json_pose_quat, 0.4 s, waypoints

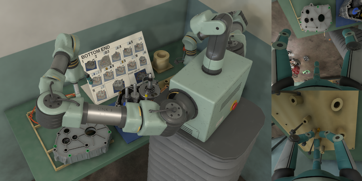R 336 -490 54, -22 7 -97, 33 -93 -15, 17, tips 0 -16 147, 14 8 147, -14 8 146. L 465 259 402, 0 0 -100, 0 -100 0, 142, tips 0 82 147, 71 -41 147, -71 -41 147. Base. Camera -295 785 1295, 46 -54 -70, -76 -65 0
{"right": {"position": [0.336, -0.490, 0.054], "rotation": [0.056, -0.977, -0.176, 0.105], "gripper": 0.017, "thumb": [0.000, -0.016, 0.147], "index": [0.014, 0.008, 0.147], "middle": [-0.014, 0.008, 0.146]}, "left": {"position": [0.465, 0.259, 0.402], "rotation": [0.000, -1.000, 0.000, -0.002], "gripper": 0.142, "thumb": [0.000, 0.082, 0.147], "index": [0.071, -0.041, 0.147], "middle": [-0.071, -0.041, 0.147]}, "base": [0.000, 0.000, 0.000]}

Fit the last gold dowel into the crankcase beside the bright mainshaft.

{"right": {"position": [0.337, -0.487, 0.021], "middle": [-0.014, 0.008, 0.147]}, "left": {"rotation": [0.000, -1.000, 0.000, -0.001]}}
